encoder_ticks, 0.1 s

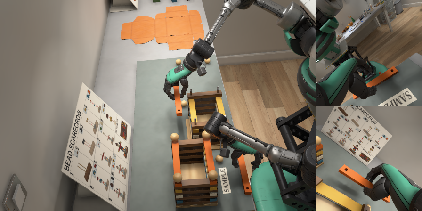R joints 131 22 -121 91 84 -56 72, 604 -37 1011, 1 1 -100, 100 1 1, 17, tips 15 30 124, 24 62 125, 7 62 125, -10 40 63, -20 35 60. L joints 96 53 -94 100 114 -112 -132, 389 243 905, -1 2 -100, 100 -5 -1, 43, tips 15 -18 124, 24 -77 125, 6 -76 125, -10 -40 66, -21 -39 59. Torso joints 225. Base. Camera 624 979 1886, 4 -74 -67, -100 3 -10
3535,2299,673,3080,3002,1407,2863,17,15,30,124,24,62,125,7,62,125,-10,40,63,-20,35,60,3141,2655,980,3189,3344,778,548,43,15,-18,124,24,-77,125,6,-76,125,-10,-40,66,-21,-39,59,225,0,0,2048

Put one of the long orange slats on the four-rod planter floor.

3583,2278,705,3138,3031,1354,2917,2,16,48,119,22,54,122,6,53,122,-10,40,62,-19,35,60,3140,2655,979,3188,3343,779,547,43,15,-18,124,24,-77,125,6,-76,125,-10,-40,66,-21,-38,59,226,0,0,2048
